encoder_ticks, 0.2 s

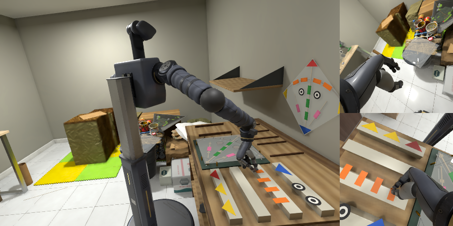R joints -49 63 17 94 61 -75 -126, 167 -616 900, 8 -57 -82, -61 62 -49, 0, tips 15 38 125, 17 51 126, 7 44 74, -10 40 66, -21 39 59. L joints 69 77 -83 122 53 -108 134, 400 440 1109, 0 0 -100, 0 -100 0, 33, tips 15 -23 125, 24 -71 126, 6 -71 125, -10 -40 66, -21 -39 59. Torso joints 887. Base. Camera -591 -859 1427, 67 69 -27, 69 -72 -11
1486,2767,2241,3114,2741,1192,615,0,15,38,125,17,51,126,7,44,74,-10,40,66,-21,39,59,2835,2922,1100,3441,2647,821,3575,33,15,-23,125,24,-71,126,6,-71,125,-10,-40,66,-21,-39,59,887,0,0,2048

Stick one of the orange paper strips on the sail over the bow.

1480,2769,2252,3119,2745,1188,615,0,16,48,121,19,41,123,7,44,71,-10,40,63,-20,39,56,2835,2922,1100,3440,2647,822,3575,33,15,-23,125,24,-70,126,6,-70,125,-10,-40,66,-21,-39,59,887,0,0,2048
